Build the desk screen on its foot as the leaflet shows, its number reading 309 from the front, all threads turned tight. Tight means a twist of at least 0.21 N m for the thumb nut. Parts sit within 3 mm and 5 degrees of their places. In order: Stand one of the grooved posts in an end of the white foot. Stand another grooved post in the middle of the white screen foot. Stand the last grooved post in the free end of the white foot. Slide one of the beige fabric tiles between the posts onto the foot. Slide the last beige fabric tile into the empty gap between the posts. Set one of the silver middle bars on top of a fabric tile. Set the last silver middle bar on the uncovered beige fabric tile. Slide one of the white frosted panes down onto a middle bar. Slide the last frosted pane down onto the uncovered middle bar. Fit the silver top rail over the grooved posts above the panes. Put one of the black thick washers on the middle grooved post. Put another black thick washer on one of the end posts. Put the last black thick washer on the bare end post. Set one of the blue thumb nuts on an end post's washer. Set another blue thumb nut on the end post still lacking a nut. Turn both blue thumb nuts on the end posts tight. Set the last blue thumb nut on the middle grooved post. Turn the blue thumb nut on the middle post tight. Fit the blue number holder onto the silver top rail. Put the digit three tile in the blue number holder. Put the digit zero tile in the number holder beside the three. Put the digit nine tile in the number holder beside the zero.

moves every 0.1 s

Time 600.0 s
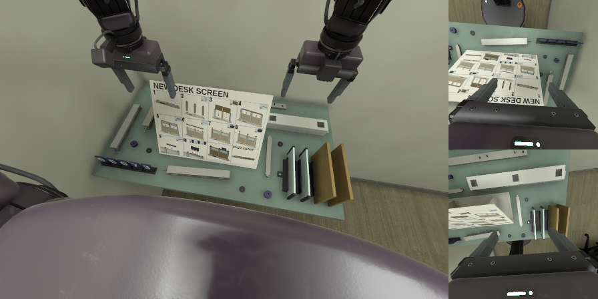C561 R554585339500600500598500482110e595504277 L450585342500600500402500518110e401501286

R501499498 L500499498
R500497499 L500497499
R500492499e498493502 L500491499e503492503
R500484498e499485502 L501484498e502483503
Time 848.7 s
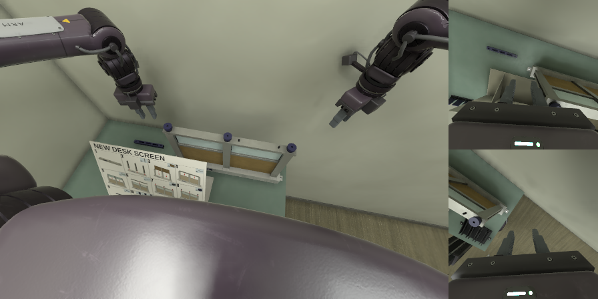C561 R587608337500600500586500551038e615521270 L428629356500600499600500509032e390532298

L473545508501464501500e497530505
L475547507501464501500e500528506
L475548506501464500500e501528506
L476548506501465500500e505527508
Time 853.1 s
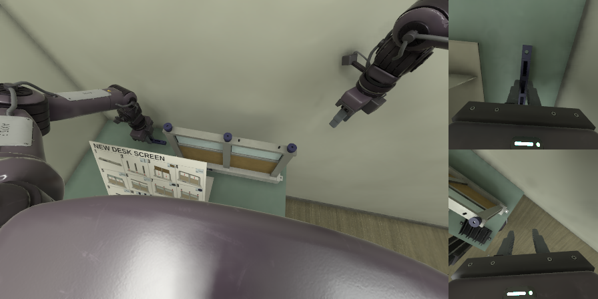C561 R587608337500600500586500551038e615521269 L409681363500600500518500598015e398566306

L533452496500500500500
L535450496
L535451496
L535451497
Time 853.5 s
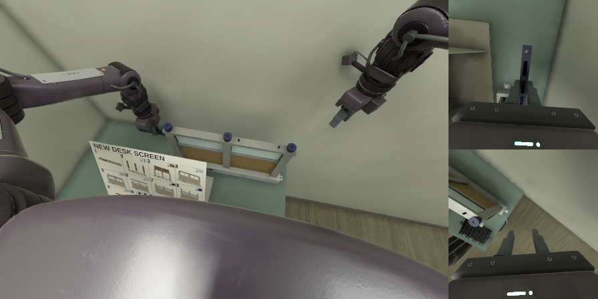C561 R587608337500600500586500551038e615521270 L424660362500600500518500598015e394555304

L536451496
L537452495
L539455493e513478511
L543461490e519474515
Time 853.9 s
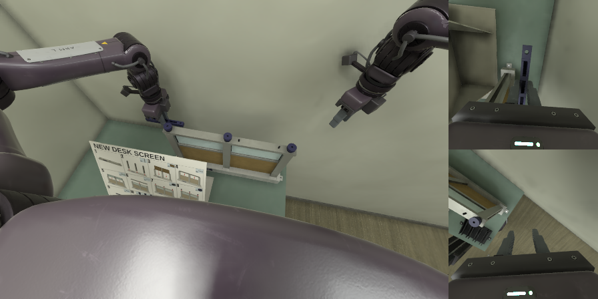C561 R587608337500600500586500551038e615521270 L441640360500600500518500598015e395547306

L546467487e520473514
L550472484e526475516
L552475482e529476516
L553477481e533477516
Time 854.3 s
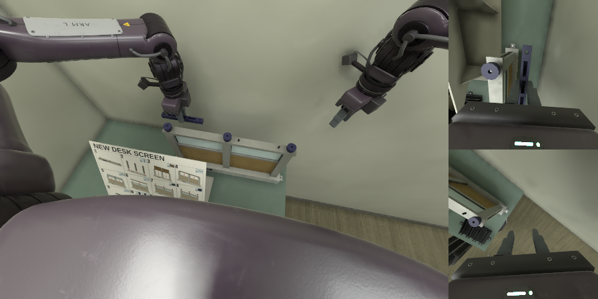C561 R587608337500600500586500551038e614521270 L463628354499600500518500598015e405536312

L552477481e534479514
L553477481e538477512
L553478481e539482511
L552481478e541481508
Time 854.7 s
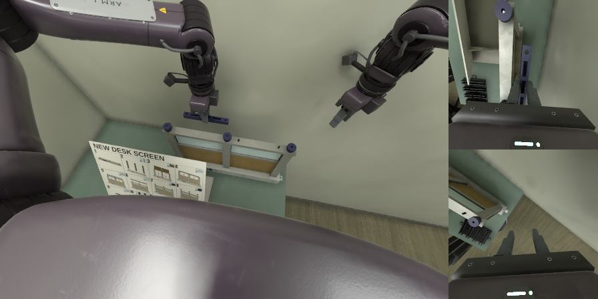C561 R587608337500600500586500551038e614521270 L486618346500600500518500598015e420526317

L550486475e542484506
L550492472e541492506
L549497468e541501507
L548500466e543503505
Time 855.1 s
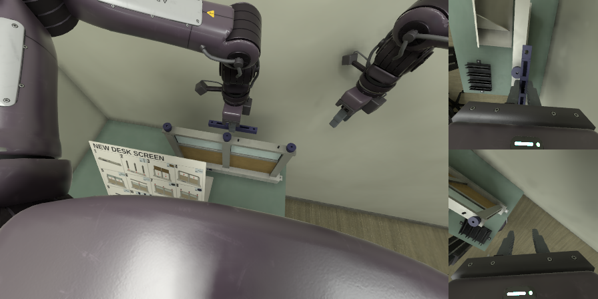C561 R587608337500600500586500551038e614521270 L506616336499600500518500598015e438522320

L546502467e543504503
L540504471e539506501
L532506476e533506499
L519506484
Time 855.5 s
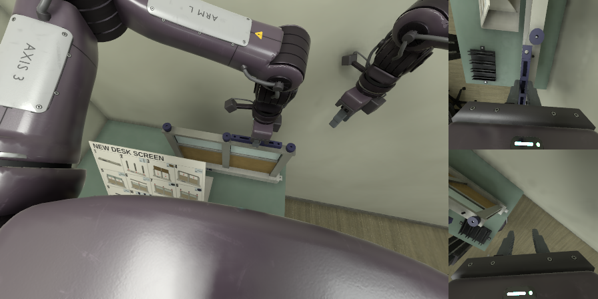C561 R587608337500600500586500551038e613521270 L525618323499600500518500598015e454523321

L509505491
L502502496
hold
hold
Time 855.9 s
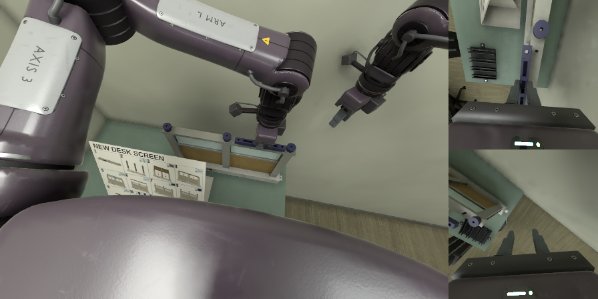C561 R587608337500600500586500551038e614521270 L527619322500600500518500598015e457524321

hold
hold
hold
L498500499
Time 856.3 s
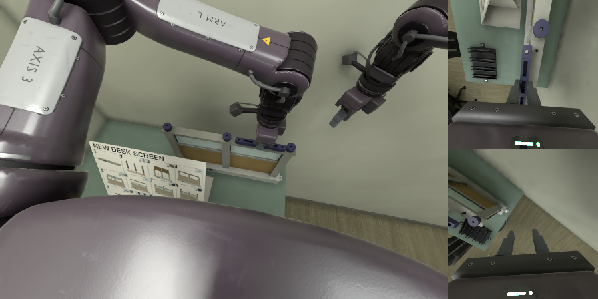C561 R587608337500600500586500551038e614521270 L527619322500600500518500598015e457524321

L497500499
L497500499
hold
hold
hold
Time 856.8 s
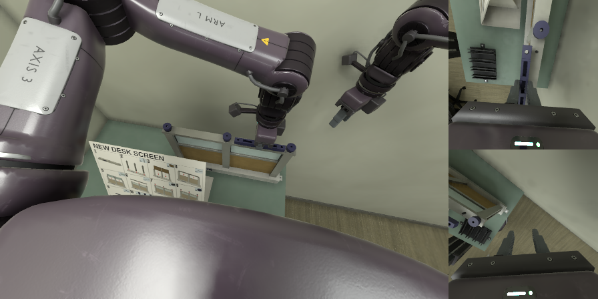C561 R587608337500600500586500551038e614521270 L527619322500600500518500598015e457525321

L499500502
L499500506
L500501510
L501502512
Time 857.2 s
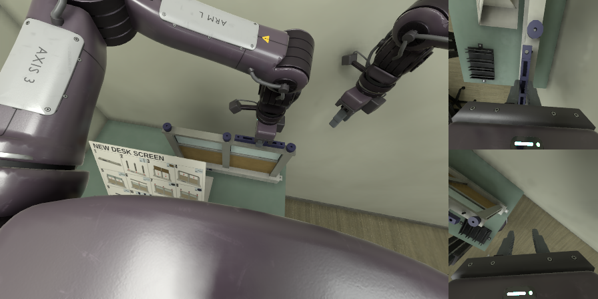C561 R587608337500600500586500551038e614521270 L527620326500600500518500598015e457525321

L501503509
L500505504501501500500
L499506500
L498506499
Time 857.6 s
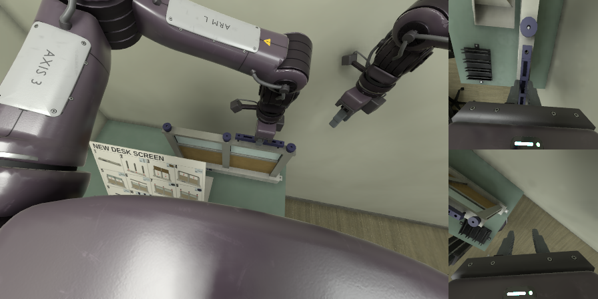C561 R587608337500600500586500551038e614521270 L528623327500600500519500598015e458526321

L498506499
L499507499
L499507499
L498507499
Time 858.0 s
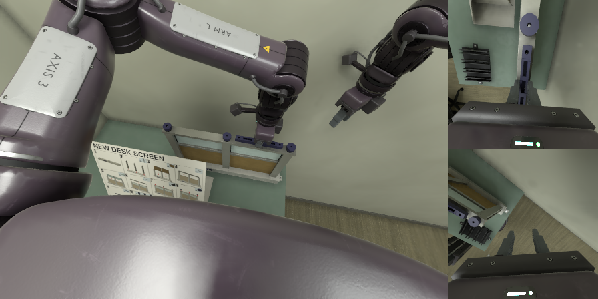C561 R587608337500600500586500551038e614521270 L528625328500600500519500598015e459528322

L498505499
L499503499
hold
hold
L498501499
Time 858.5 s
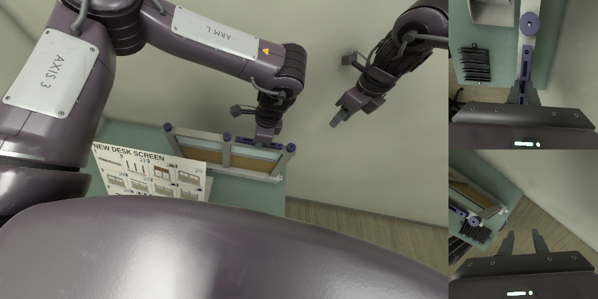C561 R587608337500600500586500551038e614521270 L528627328500600500519500598015e459529322

hold
L498501499500500500517
hold
hold
hold
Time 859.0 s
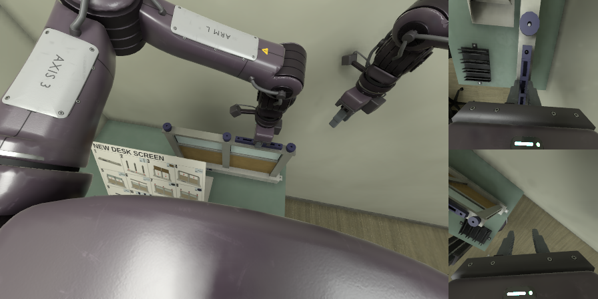C561 R587608337500600500586500551038e614521270 L528627328500600500519500598022e459529322

hold
hold
L499498498
L499493498
